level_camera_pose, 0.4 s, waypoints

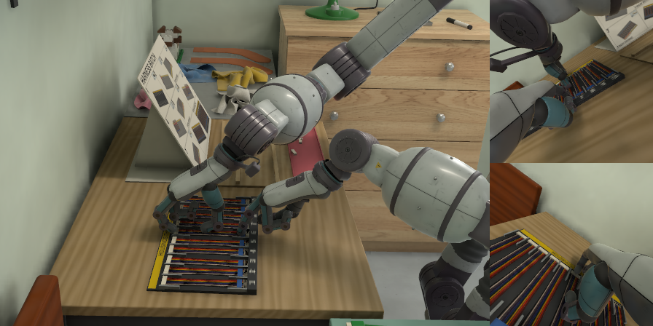R -94 690 1126, -2 100 0, -100 -2 -6, 26, tips 24 30 133, 23 99 136, 9 54 89. L 87 684 1099, -8 100 1, 100 8 -2, 0, tips 44 -96 117, 40 -136 150, 7 -50 81. Base. Camera 697, 1 42 91, 100 -3 0
R477672532498600500400498494026t500500500i500500500m500500500 L522671525492600501600508498000t500500500i500500500m500500500 B500500500

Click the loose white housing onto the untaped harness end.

R476673531506600500400506494029t500494500i501492498m500501504 L523675524501600499600499498000i497523506
